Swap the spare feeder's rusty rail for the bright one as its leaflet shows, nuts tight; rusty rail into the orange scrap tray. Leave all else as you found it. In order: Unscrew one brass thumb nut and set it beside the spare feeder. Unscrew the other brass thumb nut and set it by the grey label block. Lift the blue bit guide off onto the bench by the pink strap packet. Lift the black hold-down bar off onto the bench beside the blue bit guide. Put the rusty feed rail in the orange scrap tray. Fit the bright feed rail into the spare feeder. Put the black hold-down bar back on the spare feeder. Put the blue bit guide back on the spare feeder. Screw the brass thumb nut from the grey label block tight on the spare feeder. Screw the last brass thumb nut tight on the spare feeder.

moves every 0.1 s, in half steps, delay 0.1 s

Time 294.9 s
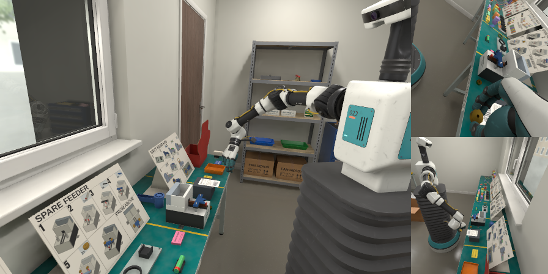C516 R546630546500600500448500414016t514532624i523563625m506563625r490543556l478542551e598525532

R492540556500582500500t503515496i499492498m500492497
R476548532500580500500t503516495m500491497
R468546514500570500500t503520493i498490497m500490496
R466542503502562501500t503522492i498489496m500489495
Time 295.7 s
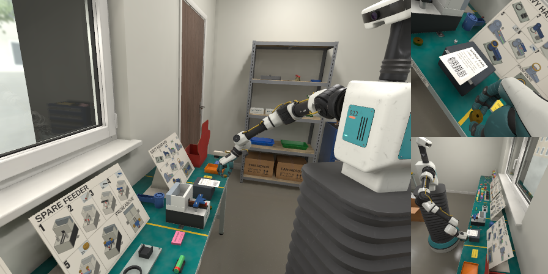C516 R538647560501600500401501490016t515532624i524563625m506563625r490543556l478542551e610543531

R477518495501530503500
R477518495501530503500
R477520495502532501500
R474522496502536501500
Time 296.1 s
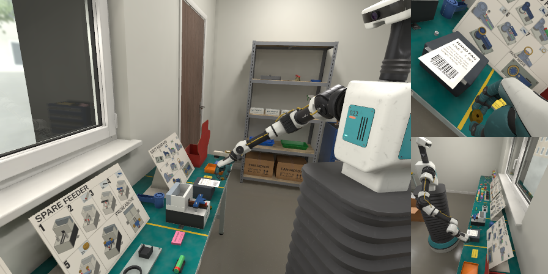C516 R534652561501600499401501513016t515532624i524563625m506563625r490543556l478542551e615554527

R473524498503538502500
R474524496503534502500
R479526496502530501500
R484522495502518501500
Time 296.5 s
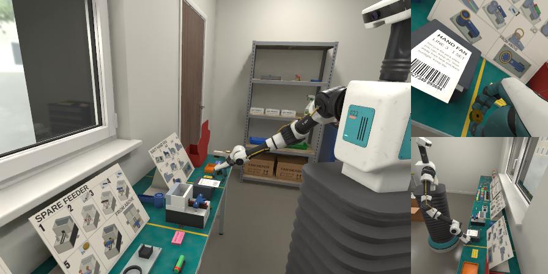C516 R531658561501600500406501535016t515532624i524563625m506563625r490543556l478542551e614568519

R491518495
R496512495t502520493i498489496m499490496
R500508496t502515495i498492497m500492497
R500504496
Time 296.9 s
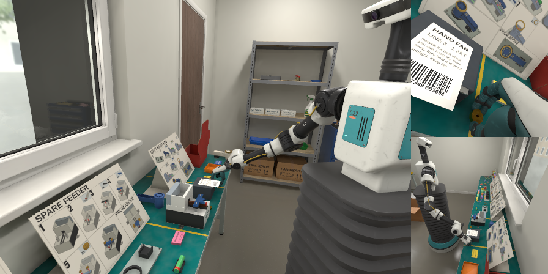C516 R528663561500600500410500543016t514532624i524563625m506563625r490543556l478542551e610575514

R500502496499502502500
hold
hold
hold
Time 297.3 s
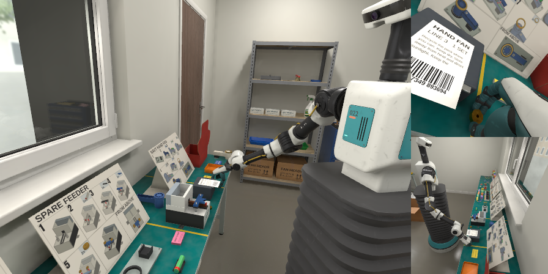C516 R529664561500600500410500543017t515532624i523564625m507563625r490543556l478542551e610576512

hold
hold
R498494496
R496494495
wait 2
Rt501513496i499493498m500493497
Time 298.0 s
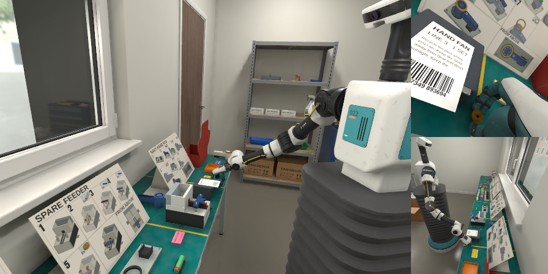C516 R528664561500600500410500543017t515532624i523564625m507563625r490543556l478542551e609576512

R500496496500498500500t501506499i500497499m500497499
Rt500499500i500501500m500501500
R502492497t500498500i500503500m500503500
R502478497t500496500i500505500m500505500
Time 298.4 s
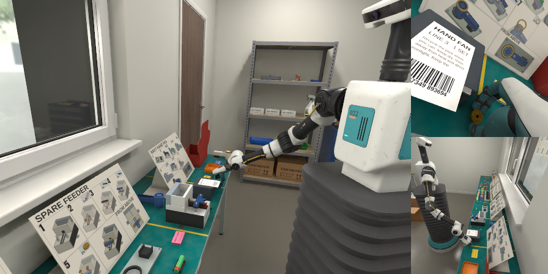C516 R528664561500600500409500543020t514530624i524565625m507565626r490543556l478542551e609576512

R502464497t500485500i500515501m500515500r500499504l500498502
R502446497501510498500t501475500i500525501m500524500l500499503
R502430497500522500500t501468500i500532500m500531500r500498506l501498506
R500422496500530500500t500473498i500524498m500526499r500499505
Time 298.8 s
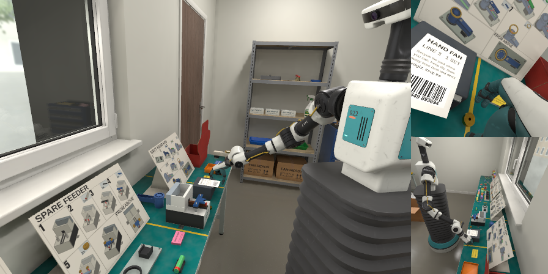C516 R528656561500600500412500547061t515510625i524587626m507585626r490542560l478540554e613571517

R500418496500536500500t500484498i500513498r500501503l500500503
R498418492500540500500r500500502l500500502
R490420470499548502500r500500502
R482424445499554502500r500499502
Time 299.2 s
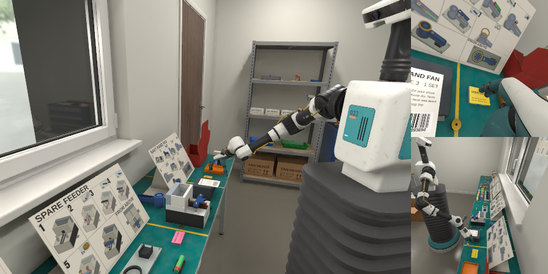C516 R528639560500600501428499569096t515488623i524606624m507606625r490541564l478539558e617556527

R476446427500548500500l501500501
R474470416500538500500r500499501
R470488407498534499500
R465496399498532499500
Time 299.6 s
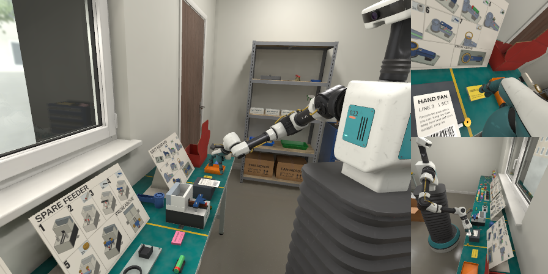C516 R523630545499600502454498589096t515488623i524606624m507606625r490540566l479539559e615557526

R462500393500532500500
R462500390500532500500
R462500390501530498500
R464500394501530498500
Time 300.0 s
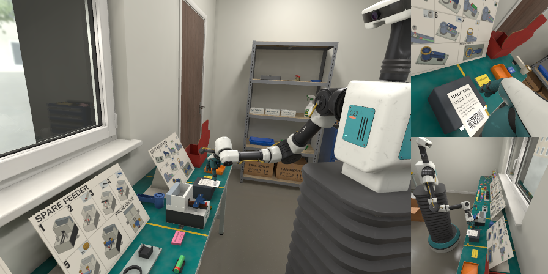C516 R516630526499600502473498596096t515488623i524606624m507606625r490540566l479539560e605585501

R465500397500532500500
R463500396500532500500
R465498397500530500500
R467498400500530500500
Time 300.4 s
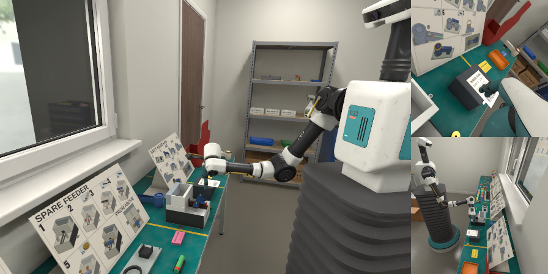C516 R507630501500600502499498600096t515488623i524606624m507606625r490540566l479539560e590594474

R472500411500526500500
R476500424500524500500
R482504445500520500500
R490510466500514500500
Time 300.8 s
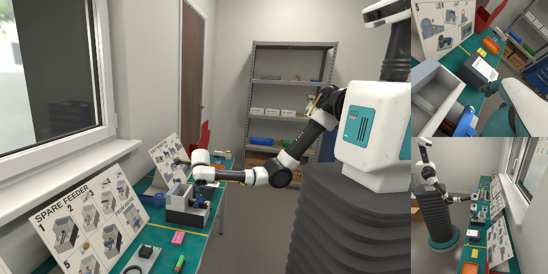C516 R501630483500600502519498598096t515488623i524606624m507606625r490540566l479539560e578592455

R497516482500508500500
R500516493
R501510498
hold
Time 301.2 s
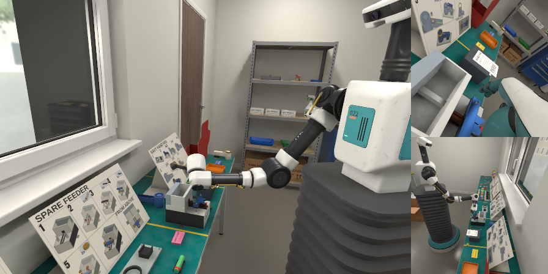C516 R500634480501600503524497597096t515488623i524606624m507606625r490540566l479539560e574590451

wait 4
R503498499
R504498500
hold
hold
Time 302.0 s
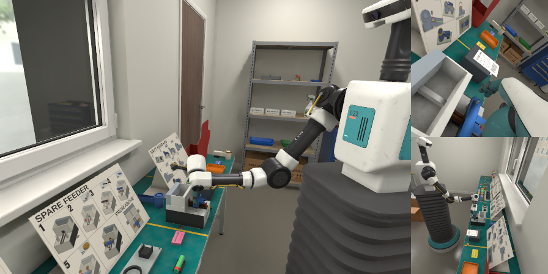C516 R500635480501600502523497597096t515488623i524606624m507606625r490540566l479539560e575590451

R501498498
R501506498
R501514498
R501516498
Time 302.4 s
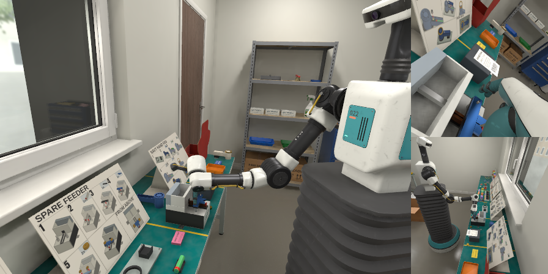C516 R500636480501600502523497597096t515488623i524606624m507606625r490540566l479539560e575590451

R503512499
R503508499
R504506498
hold
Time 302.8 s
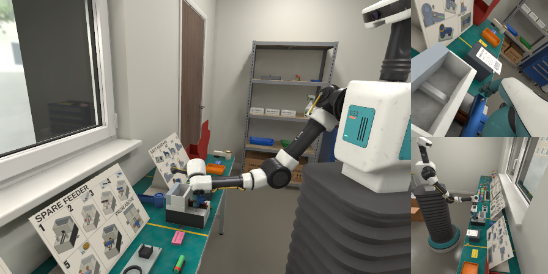C516 R500639480501600502523498597096t515488623i524606624m507606625r490540566l479539560e575590451

R501498498
hold
hold
Rt500504501i500492501m500494500
hold
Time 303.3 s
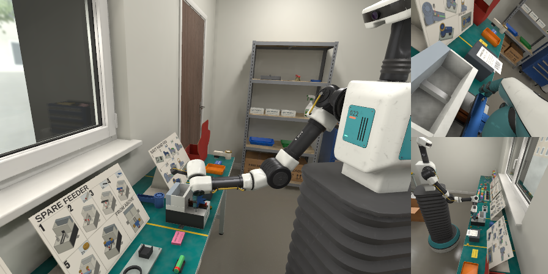C516 R500640480501600502523498597096t515488623i524605624m507606625r490540566l479539560e575590451

Rm500494501
Rt500507502i500497501m500498501
Rt500513503i499495502m500496501r500500498l500500498
Rt500518503i499492502m500493500r500500497
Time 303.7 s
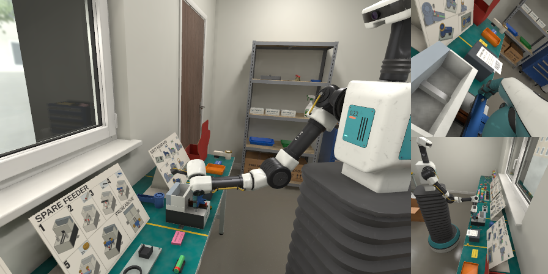C516 R500640480501600502523498597096t515489623i524601625m507602625r490540566l479539560e575590451

Rt500518503i499490502m499492500r500500497l500500497
R503492499r500500497
R503486499r500500497l501501498
R503480499i500490502m500492501r500500497l501501498
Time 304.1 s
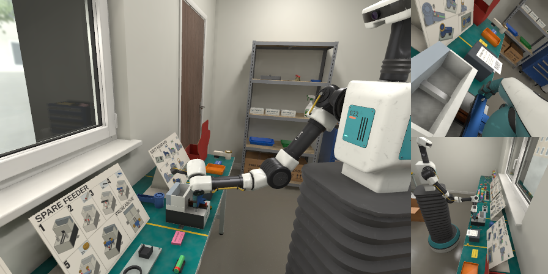C516 R500639480501600502523498597096t515491624i523602625m506602625r490540562l479539556e575590451

R503478499
R501474498r500500497l500500498
R502472497
R502474492500492500500r500501497l500500498
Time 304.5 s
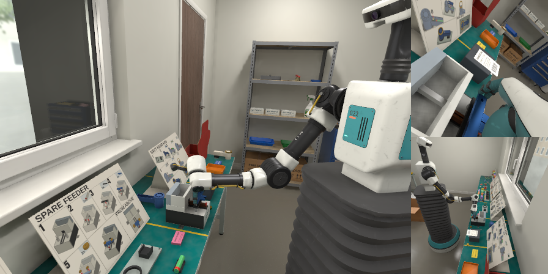C516 R500636480501600502523497597096t515491624i524602625m506602625r490540560l479540554e575590451

R505478484500480500500
R509486470500456500500
R511492455500432500500r499501499l500501499
R513496445500416500500
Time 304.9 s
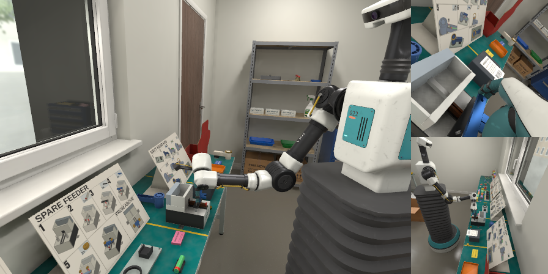C516 R501632476500600502500498600096t515491624i524602625m506602625r490541557l479540552e579593449

R513496440500408500500
R512498437500406500500r500502499l500501499
R512498437499404502500
R511498439499406502500
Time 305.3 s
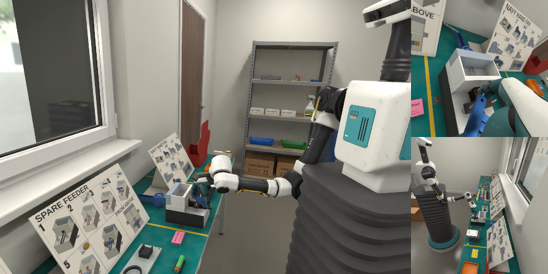C516 R503632463499600502437498578096t515491624i524602625m506602625r490543556l478542551e596599445

R511498439500406500500
R511498436500404500500
R511500439499404502500
R508506444497404501500
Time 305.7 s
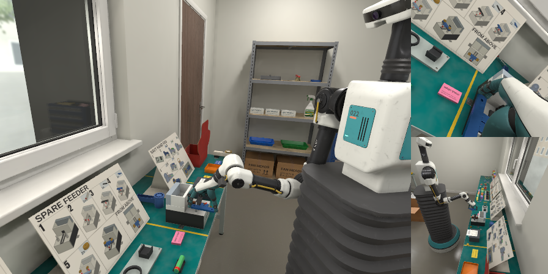C516 R506632450498600501402498519096t515491624i524602625m506602625r490543556l478542551e607602446

R504516451498404499500
R496536465498404499500
R488556477498404499500
R482570491498410499500
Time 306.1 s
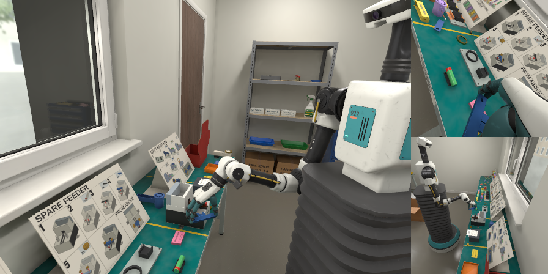C516 R506638441498600500413498451096t515491624i524602625m506602625r490543556l478542551e606602455

R478576501498416499500
R481572505498424499500
R484562504498436499500
R488550504498452499500
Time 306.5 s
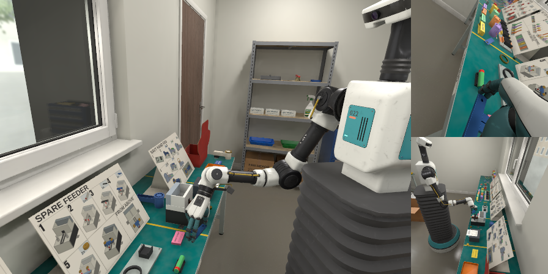C516 R502654441499600499455498410096t515491624i524602625m506602625r490543556l478542551e591597464

R492540502500466500500
R497528501500482500500
R501518498500492500500
R503510499
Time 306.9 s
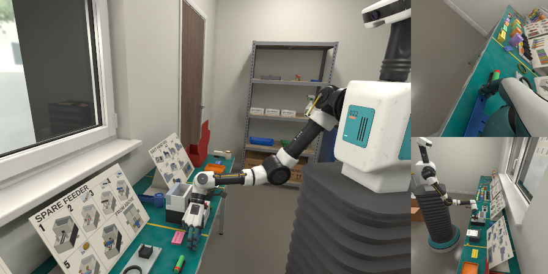C516 R500662442500600498476498403096t515491624i524602625m506602625r490543556l478542551e579592462

R503508499
R503506499
R501502498
R501500498
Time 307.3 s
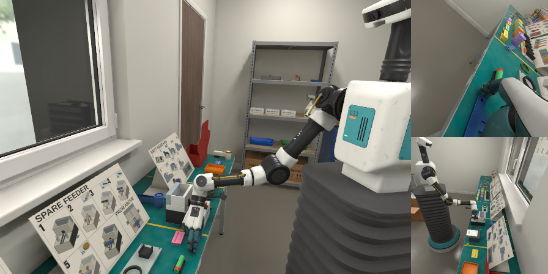C516 R500665442500600498476498403096t515491624i524602625m507602625r490543556l478542551e578591461

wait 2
R501500498500502500500t501508502i499495501m500496500
Rt500501500i499500500m500499500
R503498499t500498500i500502500m500502500
Rt500497499i500504499m500504500
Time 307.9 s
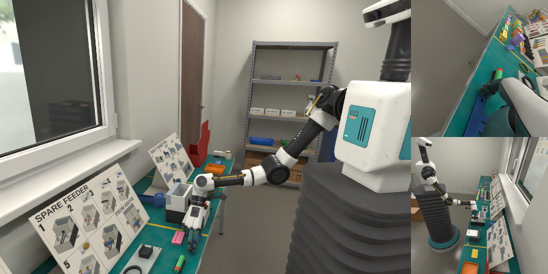C516 R500665442499600497476497403096t515490624i523602625m507602625r490543556l478542551e578591461

R503498499500502500500t500497499i500503499
R503496499t500497499
R503482499m500502500
R503464499
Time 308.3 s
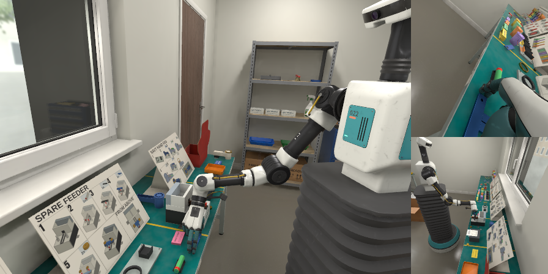C516 R500665442499600497475497403096t515487623i523606624m507605625r490543556l478542551e578592461

R508438498r500498504l500498503
R518416494t500501500l500499503
R523402493500502500500r500498507l501498505
R526396495501508498500
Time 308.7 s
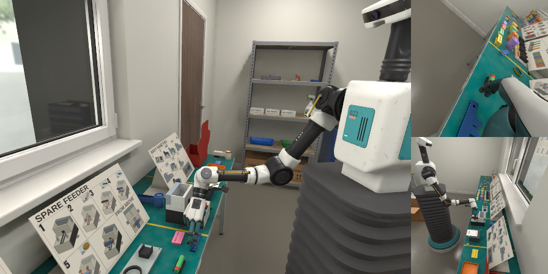C516 R501655442499600498475497403096t515486622i523606624m507606625r490542558l478541552e584594464

R526400507501530498500r500500504l500500503
R524410519500556500500t500500501r500500502l500500503
R516442531500578500500r500500502l500500502
R509474538498592499500r500500502
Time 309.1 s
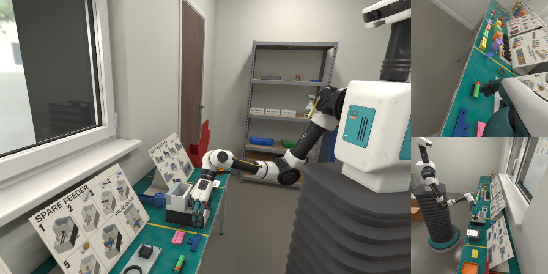C516 R507633443498600499454498411096t515487622i523606624m507606625r490541564l478540557e594597471

R503492542498596499500l501500501
R500498542500598500500
R500498542502600501500l500499501
R500498542502598501500
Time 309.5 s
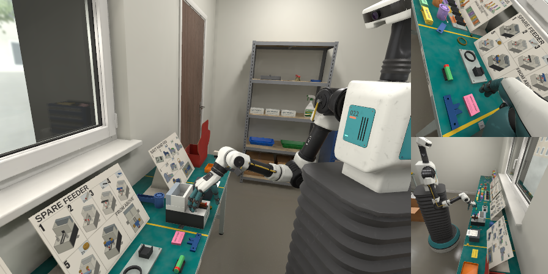C516 R508630452498600498408498460096t515488623i523606624m507606625r490541566l479540559e607600470

R500500542502600501500
R499500544503600499500
R499498544503600499500
R500498542503598499500
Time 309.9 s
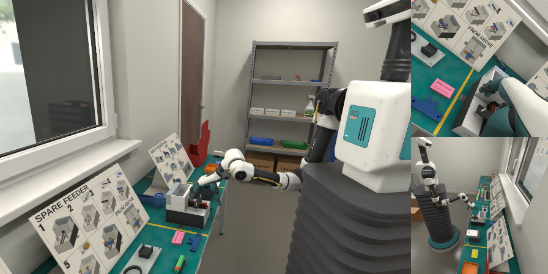C516 R508630462498600500405498531096t515488623i523606624m507606625r490541566l478539560e609602457

R500498542503598499500
R497498543503598499500
R496500542503596499500
R492502540503592499500
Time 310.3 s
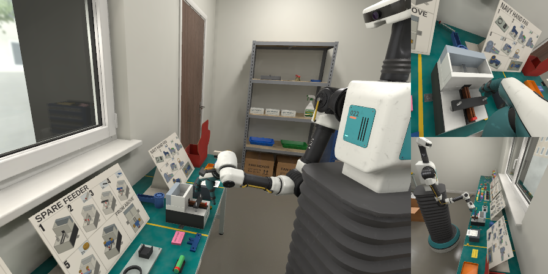C516 R508630470499600501442499581096t515488623i523606624m507606625r490541566l478539560e599601451

R484508535503584499500
R474514527501570498500
R472518516500550500500
R474518508500534500500
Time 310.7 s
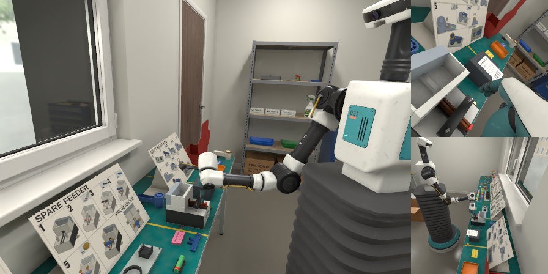C516 R505631478500600502503498600096t515488623i523606624m507606625r490541566l478539560e582594451

R485516502500518500500
R496512500
R501506498
hold
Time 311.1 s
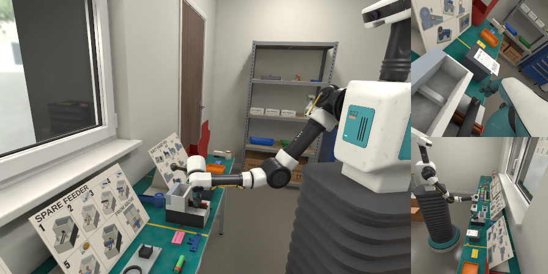C516 R500636480501600502524498597096t515488623i523606624m507606625r490541566l478539560e575590451

hold
hold
hold
hold
R503496499
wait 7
R503506499
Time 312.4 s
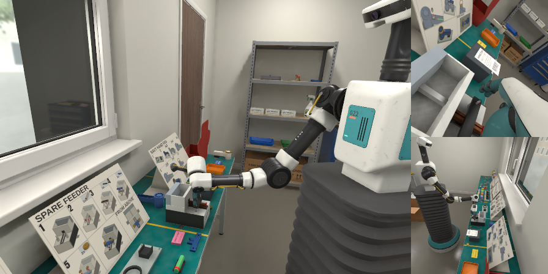C516 R500637480500600502524498597096t515488623i523606624m507606625r490541566l478539560e575590451

R504516498
R504518498
R501514498
R501508498
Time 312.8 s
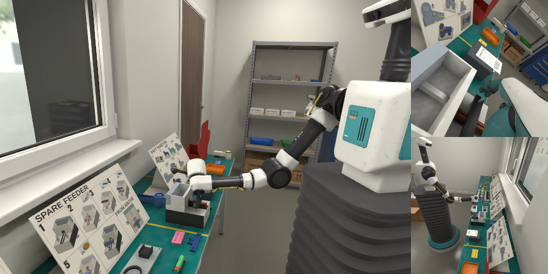C516 R501640480500600502524498597096t515488623i523606624m507606625r490541566l478539560e575590451

R501504498
hold
hold
hold
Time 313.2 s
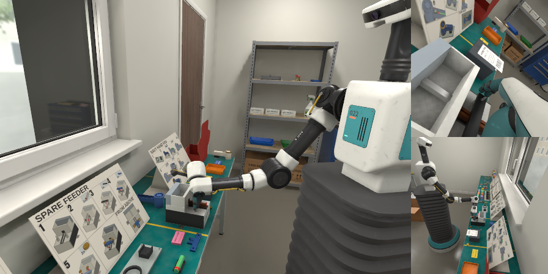C516 R500642480500600502524498597096t515488623i523606624m507606625r490541566l478539560e575590451

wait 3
Rt500506502i500495502m499496500
Rt500509502i500491502m499495500
Rm500495500
Rt500504501i500498501m500499500
Rt501510503i500496502m500497501r500500499l501501499
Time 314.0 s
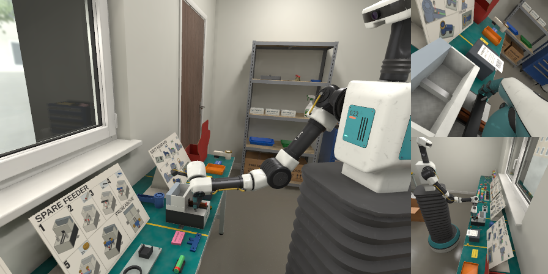C516 R500642480500600502524498597096t514490623i524602625m506603625r490541566l478539560e575590451

Rt501516503i500493502m500494501r500500497l501500497
Rt501518503i499491502m500492501l501500497
R501496498r500500497l501500497
R501490498t500516503i499491502r500500497l501501497
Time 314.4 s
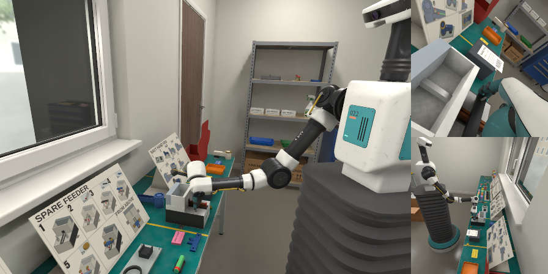C516 R500642480500600502524498597096t515492624i524603625m506603625r490540564l479539557e575590451

R503484499r500500497
R503480499r500500497l500500498
R504476498i500491502r500500497l500500498
R502474497
